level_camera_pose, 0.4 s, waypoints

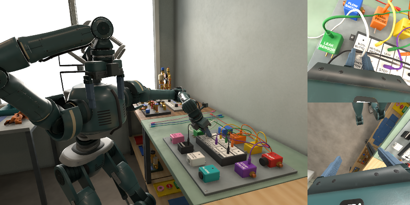R -150 152 591, 0 100 0, 55 0 83, 110. L 274 449 954, 52 82 23, 40 0 -91, 20. Base. Camera 519, -1 27 96, 100 3 0
R463538398500600500555500583110 L569612489552582523540500409020 B500500500

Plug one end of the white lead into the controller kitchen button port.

L570612489555580524541500409020
